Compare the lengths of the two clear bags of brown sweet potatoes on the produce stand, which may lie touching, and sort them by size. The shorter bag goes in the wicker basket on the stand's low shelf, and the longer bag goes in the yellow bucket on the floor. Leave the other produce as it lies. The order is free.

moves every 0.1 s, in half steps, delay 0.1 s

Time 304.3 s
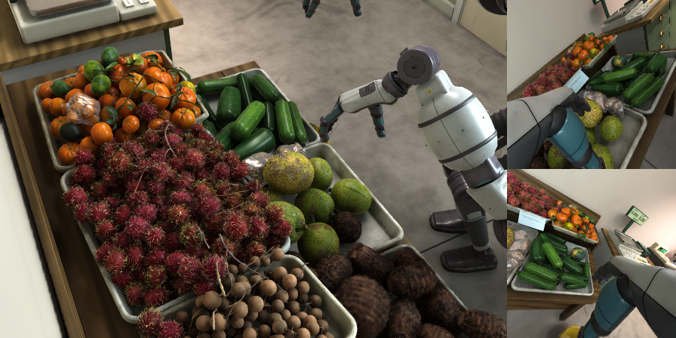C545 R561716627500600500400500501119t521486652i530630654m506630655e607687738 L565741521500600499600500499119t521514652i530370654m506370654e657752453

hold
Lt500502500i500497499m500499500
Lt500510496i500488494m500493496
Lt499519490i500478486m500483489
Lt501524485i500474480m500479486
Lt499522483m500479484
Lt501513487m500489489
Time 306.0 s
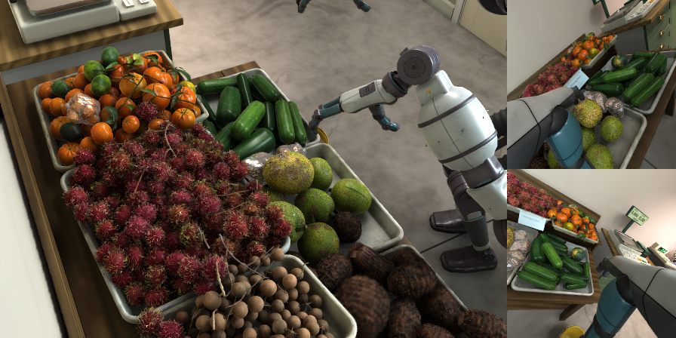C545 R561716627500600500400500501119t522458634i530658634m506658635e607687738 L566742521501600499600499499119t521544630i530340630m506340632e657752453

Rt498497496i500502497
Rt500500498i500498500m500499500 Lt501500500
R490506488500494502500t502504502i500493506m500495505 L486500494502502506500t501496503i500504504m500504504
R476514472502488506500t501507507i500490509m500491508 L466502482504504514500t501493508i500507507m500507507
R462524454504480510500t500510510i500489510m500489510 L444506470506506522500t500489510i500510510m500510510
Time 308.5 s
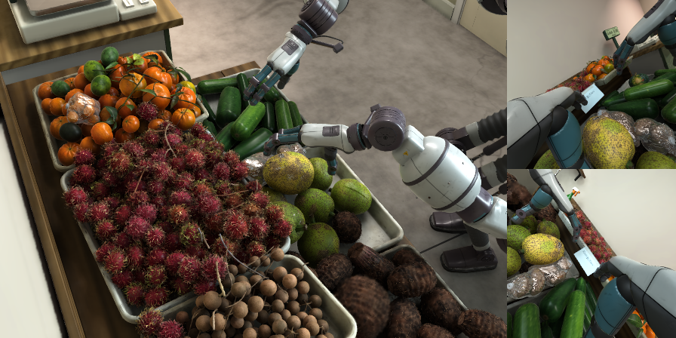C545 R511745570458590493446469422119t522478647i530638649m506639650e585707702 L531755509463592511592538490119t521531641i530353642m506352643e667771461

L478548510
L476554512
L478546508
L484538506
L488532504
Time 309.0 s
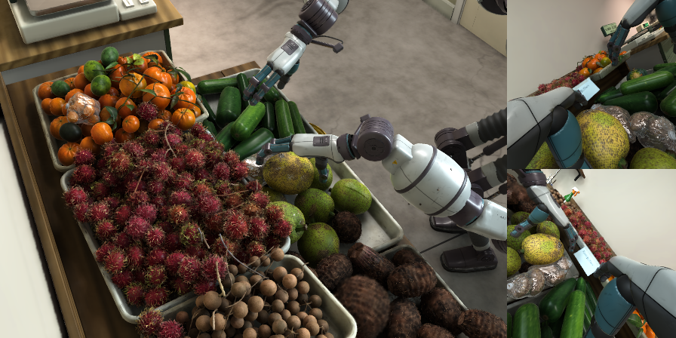C545 R511745570458590493446469422119t522478647i530638649m506639650e585707702 L526766512463592511592538490119t521531641i530353642m506352643e666776466

L488532504
L488530504
L492518502
hold
hold
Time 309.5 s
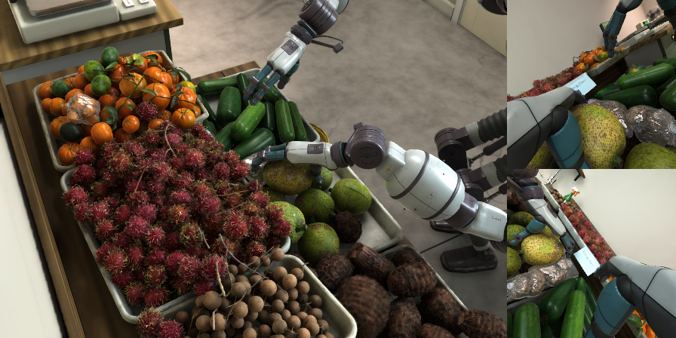C545 R511745570458590493446469422119t522478647i530638649m506639650e585707702 L524772512463592511592538490119t521531641i530353642m506352643e666778468

L500500500i500501501m500502501
Li500504504m500505504
hold
Li500506504m500505504
Li500507504m500505503
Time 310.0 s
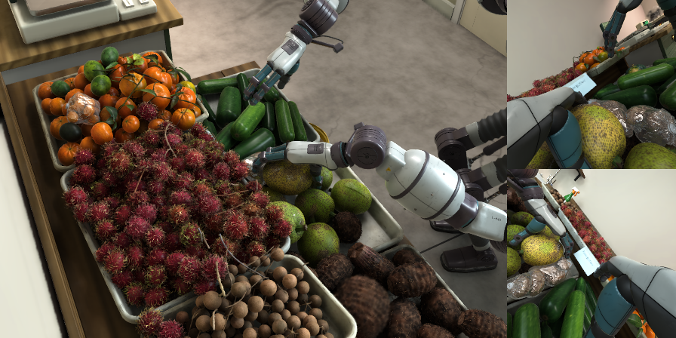C545 R511745570458590493446469422119t522478647i530638649m506639650e585707702 L524772512463592511592538490119t521531641i530358646m506358648e666778468

Li500507504m500505503
Lm500505503
Li500505503m500505503
Li500506503m500505503
Li500506504m500505503
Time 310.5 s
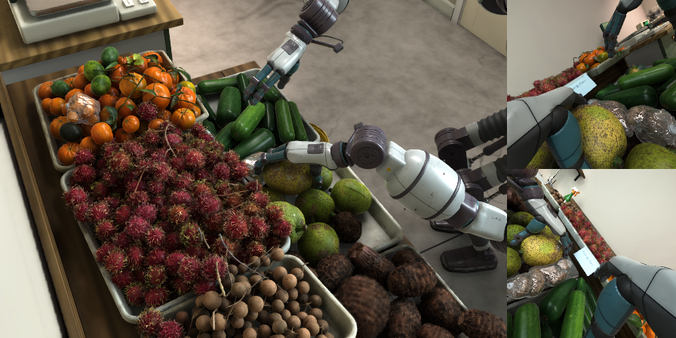C545 R511745570458590493446469422119t522478647i530638649m506639650e585707702 L524772512462592511592539490119t521531641i530363650m506365652e666779468

Li500507504m500505503
Li500508504m500505502
Li500504501m500505501
Lm500505500
Lm500505500
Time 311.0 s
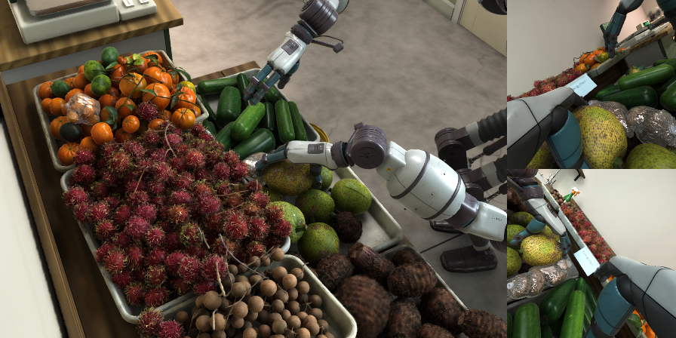C545 R511745570458590493446469422119t522478647i530638649m506639650e585707702 L524772512462592511592539490119t521531641i530365651m506372654e666779468

Lm500505500
Lt501493504i500508503m500502501
Lt501484507i500514505m500505501
Lt501477509i500520505m500509501
Lt501483506i500519505m500510501
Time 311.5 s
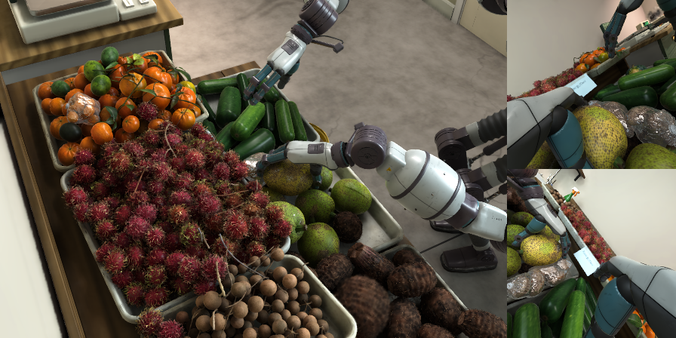C545 R511745570458590493446469422119t522478647i530638649m506639650e585707702 L524771512462592511592539490119t522521647i530369653m505374655e666778468

L498502502t500484504i499522506m501513500
L498494502t498487502m501513500
L498482502t497488502e488500502
L498472502e486496500
L500460500
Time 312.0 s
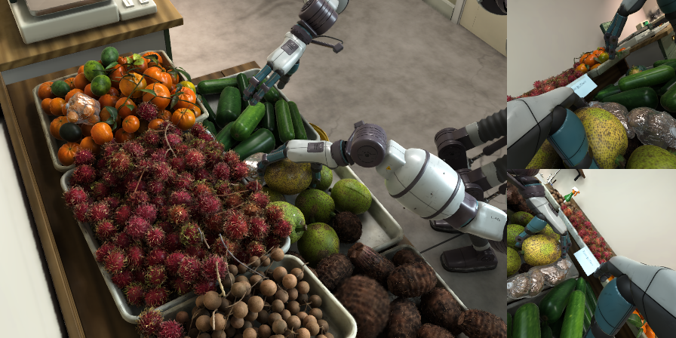C545 R511746570458590493446469422119t522478647i530638649m506639650e585707702 L523769512463592511592538490119t522519648i530373654m505378655e664778468

L504446496
R504498496 L508434492
R506502476500496500500 L518430482
R508504450500492500500 L530436470t496489501i499515503
R515506426500488500500 L546452454
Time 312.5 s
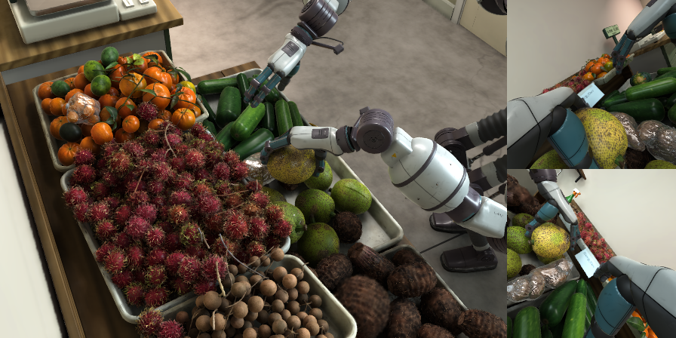C545 R512746565458590492448469420119t522478647i530638649m506639650e584707698 L527755509462592510592538490119t522518648i530374655m505379655e663771463

R519506410500486500500 L558466442
R521506404500484500500 L564474441
R519508404500484500500 L562480443
R515514406498484500500 L554482450
R509522412498486500500 L544486458t498491502m501509501
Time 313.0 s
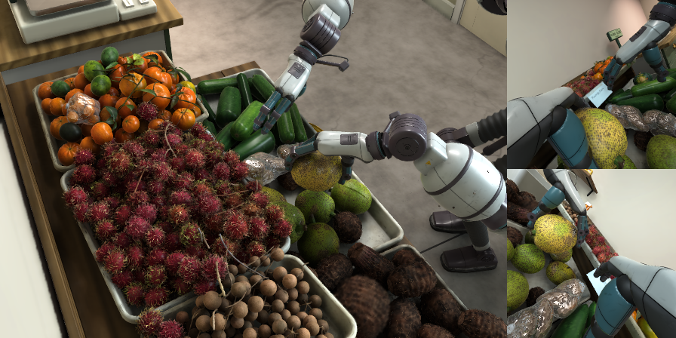C545 R516748540460591486460469414119t522478647i530638649m506639650e579707679 L542749494462592511592539490119t520517648i530376655m505379655e680766455

R499538428500490502500 L526490476
R488550450500494502500
R482552472498496500500
R482542488e500506482
R490524496e500494492
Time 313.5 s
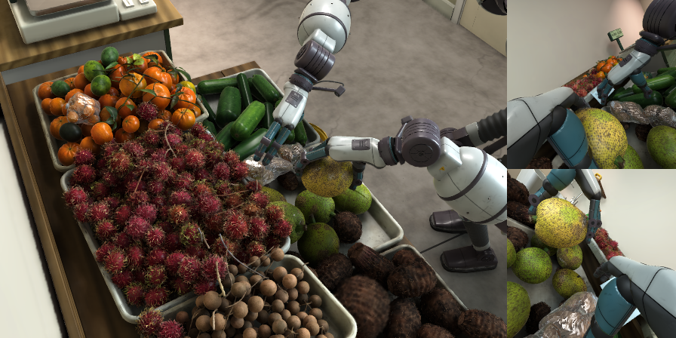C545 R513760527461591484465469412119t522478647i530638649m506639650e578712667 L545748491463592510592538490119t520518648i530377655m505379655e683766454

Re500494498 L504494500t498491501i499511502
R502500502
hold
hold
hold
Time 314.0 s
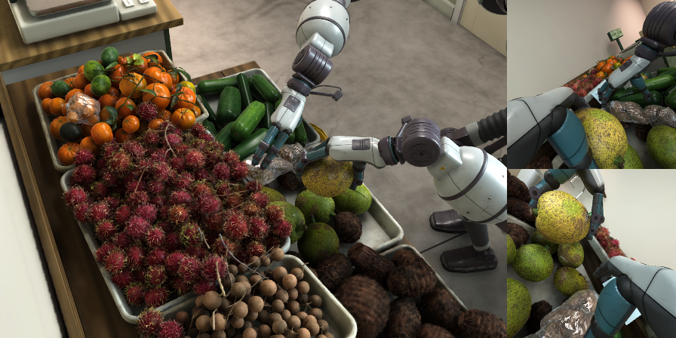C545 R513761527461591484465469412119t522478647i530638649m506639650e578711667 L545748491463592511592538490119t520518648i530377655m505379655e684765454

hold
hold
Lm502510501
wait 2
R490514502500498500500
R480530502e498494490
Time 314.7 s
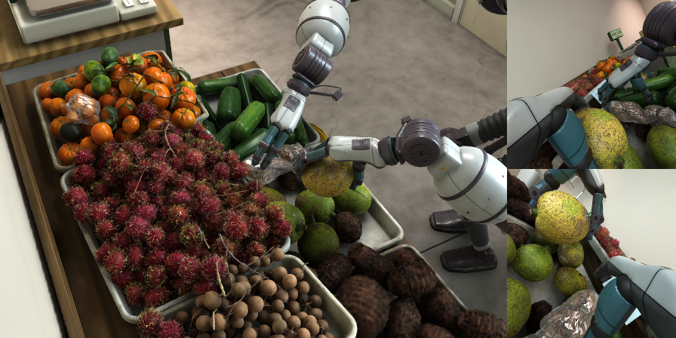C545 R511763527461591483465469411119t522478647i530638649m506639650e578711666 L545748491463592510592538490119t520518648i531378655m506379656e684765454

R480536500500498498500e498482486
R484528498500498500500e498488486 Lt499492501i498510502
R488524496
R490526496
R490524496
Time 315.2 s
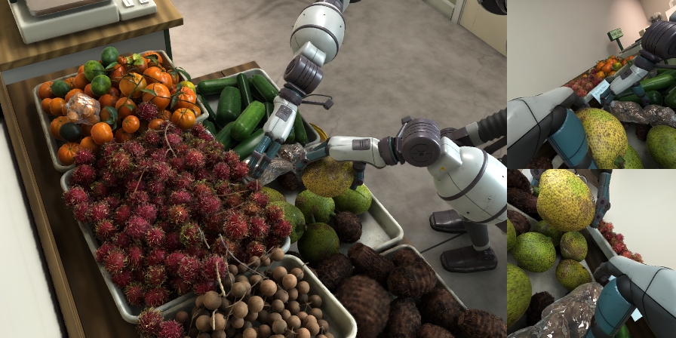C545 R507771526461591483466469411119t522478647i530638649m506639650e578711663 L545748491463592510592538490119t521519647i530378655m506380656e683766454

R492522498
R496512498
R498502500
hold
Rt500502501i500497502m500498501
Rt500505503i500494504m500495503
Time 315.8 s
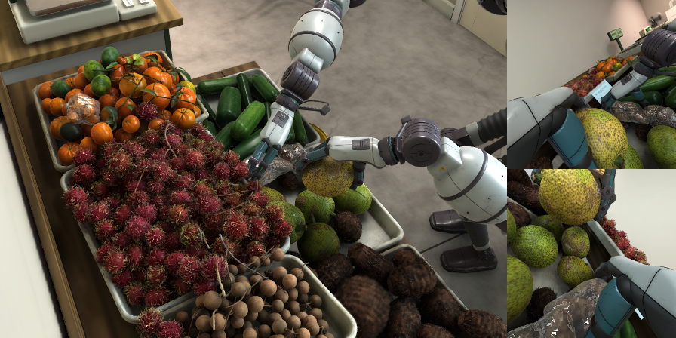C545 R506774525461591483466469411119t522478647i530638649m506639650e578713662 L545748491463592510592538490119t521519647i530378655m506380656e683766454

Ri500493504m500495503
Rt500504503i500492504m500495503
Rt500504502i500492502m500495502
Rt500505502i500494502m500495502
Rt500507502m500495501 Lt500491502i498510502m501509500
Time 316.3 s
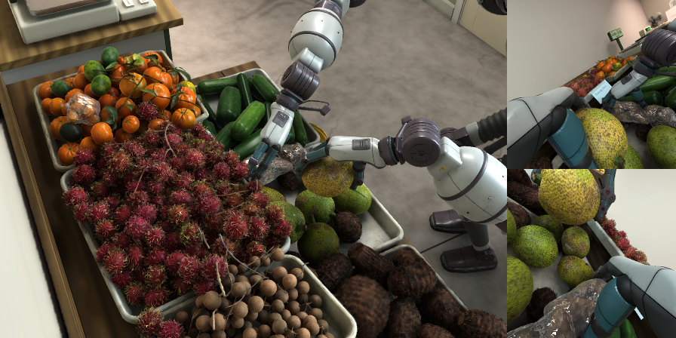C545 R506774525461591483466469411119t522484651i530627654m506632654e578713662 L545748491463592510592538490119t521519647i530378655m506380656e683766454

Rt500501500i500498500m500496500
Ri500498501m500495500
Ri500499500m500495500
Rm500494500
Rt500512503i500496501m500499500
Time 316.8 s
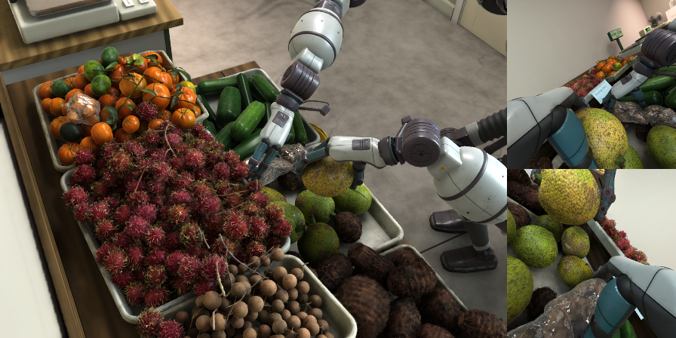C545 R506774525461591483466469411119t522485651i530627654m506625654e578713662 L545748491463592510592538490119t522519647i530378655m506380656e683766454

Rt500516504m500500501
hold
R500498502m500499500
R502488502t500511503i500497501m500498500 Lt497491502
R502476502
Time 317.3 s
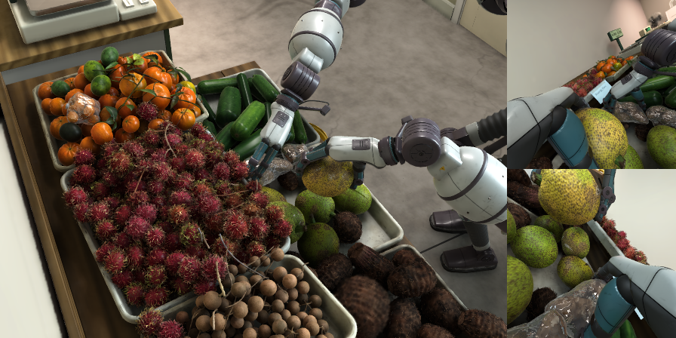C545 R506773526461591483466469411116t522488652i530626655m506624655e578712662 L545748491463592510592538490119t522519647i530378655m506380656e683766454

R502466500
R504464502t499508501i499498500m500497500
R506458504t500506501i500498500m500499500
R508450506t500503500
R510436510t500502500i500502499
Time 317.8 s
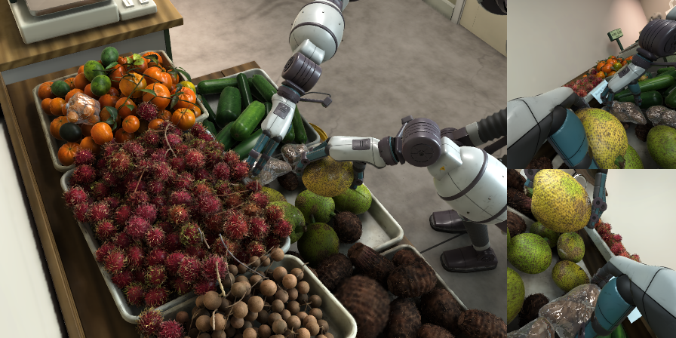C545 R507764526461591483466469411100t522499655i530618657m506622655e578706664 L545748491463592511592538490119t521519648i530377655m506380656e683766454

R510430514t500495499i500510498m500499500
R506430526500502498500t500498499i500507498m500496500
R498438540500506496500t500499499i500506498
R485448562500512496500m500496500
R477460578500516494500t500502499i500503498m500495499 L500494502
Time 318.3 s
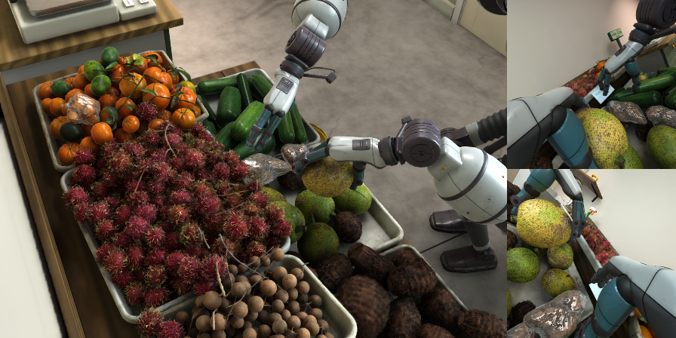C545 R508747533462591484463469412100t522499654i530619657m506619655e578695672 L545748491463592511592538490119t521519648i530377655m506380656e683766454

R481474566500512494500t500503500m500495500
R492488532t500504500i500509498m500495500
Rt500505500i500510497m500495500
Rm500495500 L502496498
Rt500504500m500495500
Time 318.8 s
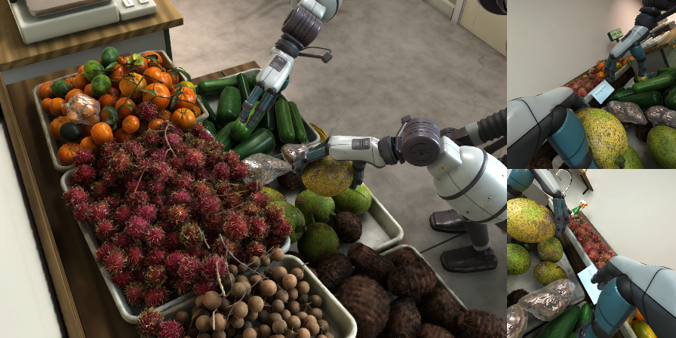C545 R505743544464592487456470415093t522504653i529623656m506612654e579693679 L545748491463592511592538490119t521519648i530377655m506380656e683765454

R502498502t500504500m500495500 L502494502
R502498502t500504500m500495500
Rt500504500m500495500
Rt500504500m500495500
Rm500495500
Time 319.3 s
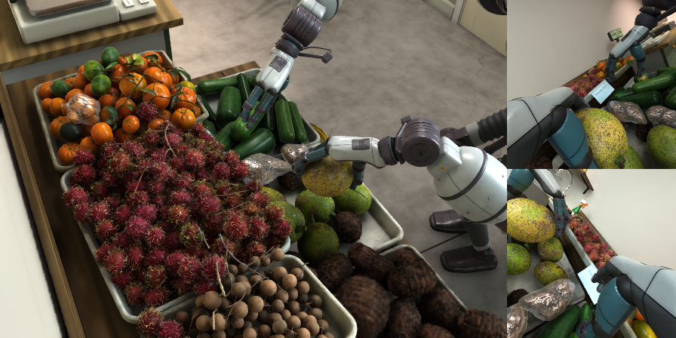C545 R505743544464592487456471415083t522510653i529623655m506603654e579693679 L545748491463592510592538490119t521519648i530377655m506380656e683766454

Rt500503500m500495500
Rt499503500m500495500
Rt499503500m500495500
Rt500503500m500495500
Rt500503500m500495500
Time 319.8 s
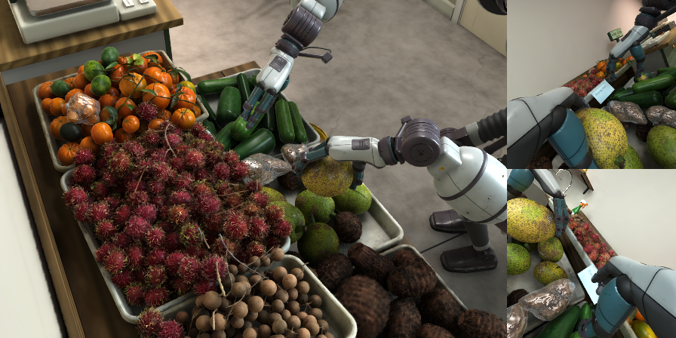C545 R505743544464592487456471415075t521514653i529623655m506596654e579693679 L545748491463592510592538490119t521519648i530377655m506380656e683766454

Rt500503500m500495500
Rm500495500
Rt500503500m500495500
Rm500495500
Rt500503500m500495500
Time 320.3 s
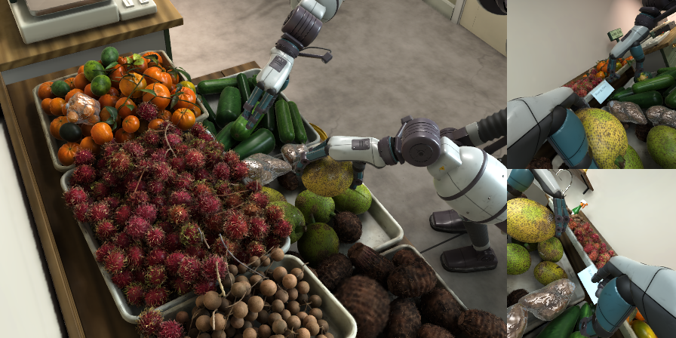C545 R505743544464592487456471415068t521518653i529623655m506588654e579693679 L545748491463592510592538490119t521519648i530377655m506380656e683766454

Rm500495500
Rt500503500m500495500
Rm500495500
Rt500503500m500495500
Rt500503500m500495500
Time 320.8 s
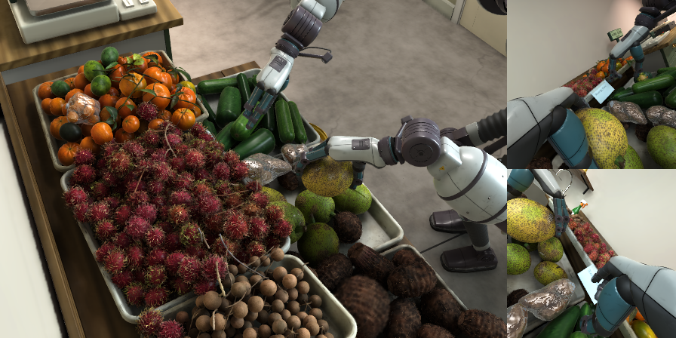C545 R505743544464592487456471415060t521521653i529623655m506580655e579693679 L545748491463592510592538490119t521519648i530377655m506380656e683766454

Rm500495500
Rt500503500m500495500
Rt500503500m500495500
Rt500503500m500495500
Rt500503500m500495500
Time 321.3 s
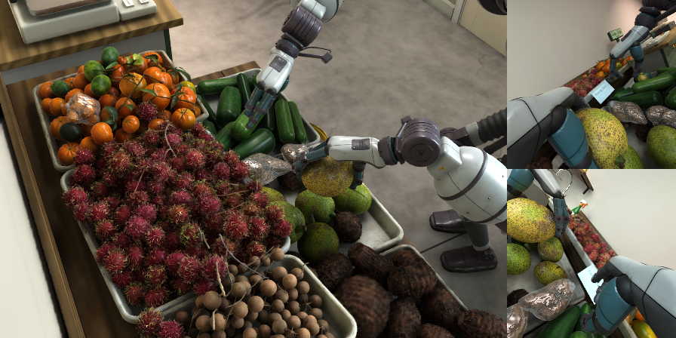C545 R505743544464592487456471415052t522525653i529623655m506572655e579693679 L545748491463592510592538490119t521519648i530377655m506380656e683766454

Rt500503500m500495500
Rt500503500m500495500
Rt500503500m500495500
Rt500503500m500496500
Rt500503500
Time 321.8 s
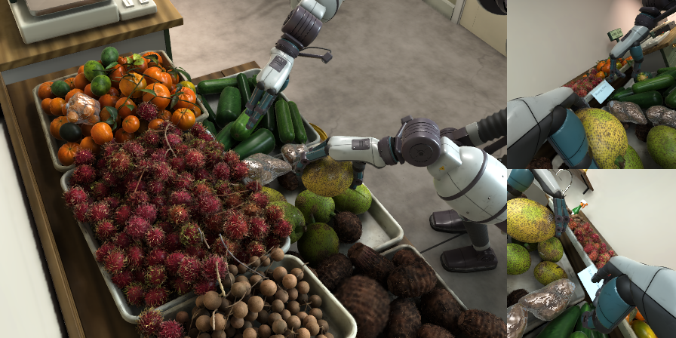C545 R505743544464592487456471415045t522529653i529623655m506566655e579693679 L545748491463592510592538490119t521519648i530377655m506380656e683766454

Rt500504500
Rt500504500
Rt500504500
Rt500504500
hold
Rt499503500
Rt499503500
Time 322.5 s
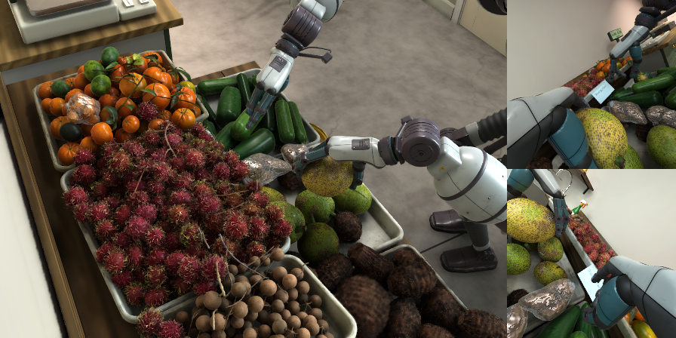C545 R505743544464592487456471415038t522536653i529623655m506565655e579693679 L545748491463592510592538490119t521519648i530377655m506380656e683766454

Rt500504500
hold
Rt500504500
Rt500504500
hold
Rt500504500
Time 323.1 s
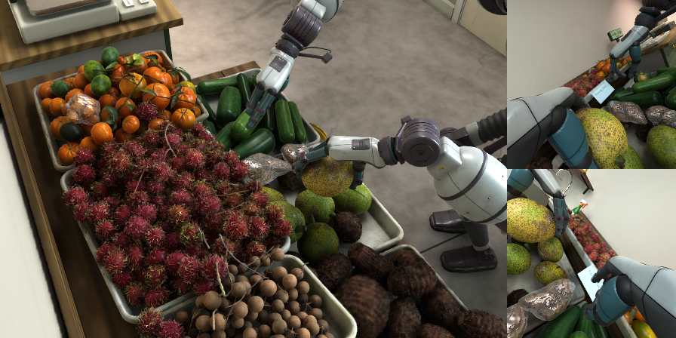C545 R505743544464592487456471415030t522544654i529624655m506565655e579693679 L545748491463592510592538490119t521519648i530377655m506380656e683766454

Rt500503500
Rt500504500
Rt500504500
hold
Rt500504500
Rt499504500
Rt500504498i501500500m500498499
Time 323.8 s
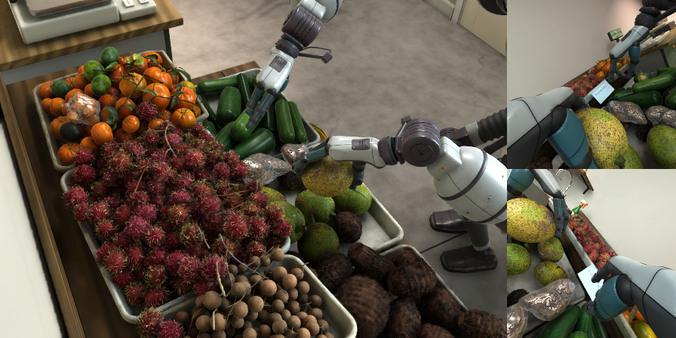C545 R505743544464592487456471415025t522549654i529624655m506565655e579693679 L545748491463592510592538490119t521519648i530377655m506380656e683766454

Rt501513494i500493501m500495497
Rt500501500i500502499m499500500
Rt499498501i500503498
hold
Rm500501500
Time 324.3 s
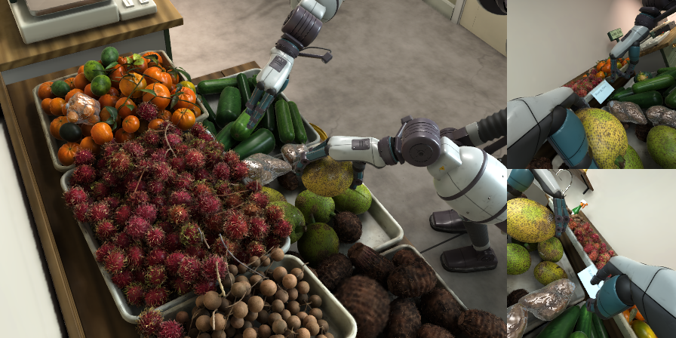C545 R505743544464592487456471415019t521552653i529618657m505564654e579693679 L545748491463592510592538490119t521519648i530377655m506380656e683766454

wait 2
Rt501502499i500506499m500498500
Rt502512495i500499500m501495498
Rt503521491i500492501m501492496
Rt502520491i500488502m501493496
Rt500508497i500496501m500496498
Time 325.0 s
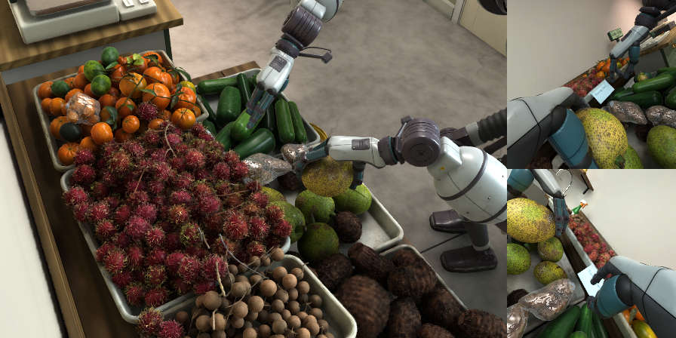C545 R505743544464592487456471415000t525568646i529612658m506559652e579693679 L545748491463592510592538490119t521519648i530377655m506380656e683766454

Rt498493503i500506499m500501501
Rt497484507i500513498m500504503
Rt497483506i500512497m500505502
Rt498488504
hold
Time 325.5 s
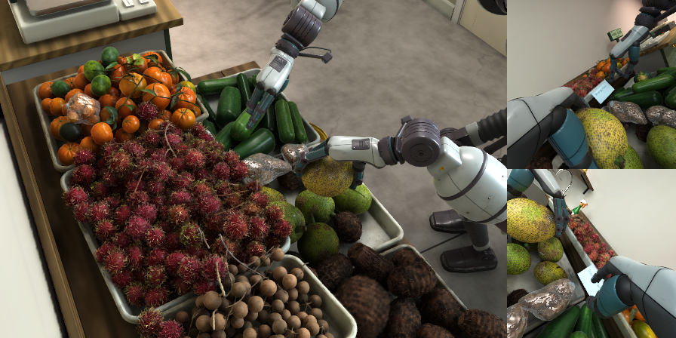C545 R505743544464592487456471415015t523556651i529621656m506561653e579693679 L545748491463592510592538490119t521519648i530377655m506380656e683766454

hold
Rt499501500i500502499m499500500
Rt500511496i500496501m500496498
Rt501519492i500490502m500494497
R502500498498506500500t500507497i500495501m500503500 L504492486
R504502492496516498500t498470507i500507498m499533506 L510490462
